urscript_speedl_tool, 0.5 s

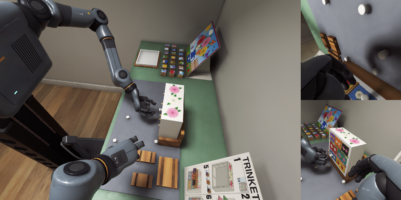R -85 479 183, -18 91 38, 90 -1 44, 74, tips 17 1 124, 28 92 125, 6 92 125, -13 40 66. L 21 610 450, 92 39 -1, 18 -39 90, 32, tips 17 -23 124, 26 -71 125, 6 -71 125, -13 -40 67. Base. Camera 719, 1 77 64, 100 -2 0

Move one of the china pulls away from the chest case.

speedl(in_tool([0.000, 0.000, 0.000, 0.00, 0.00, 0.00]), a=5) # right
rq_move(58) # right
set_thumb([0.000, 0.000, 0.000]) # right
set_index([0.000, 0.000, 0.000]) # right
set_middle([0.000, 0.000, 0.000]) # right
set_ring([0.000, 0.000, 0.000]) # right
speedl(in_tool([0.034, -0.032, 0.013, 0.09, 0.60, -0.72]), a=5) # left
rq_move(171) # left
set_thumb([0.000, 0.000, 0.000]) # left
set_index([0.000, 0.000, 0.000]) # left
set_middle([0.000, 0.000, 0.000]) # left
set_ring([0.000, 0.000, 0.000]) # left
set_base([0.000, 0.000, 0.000])
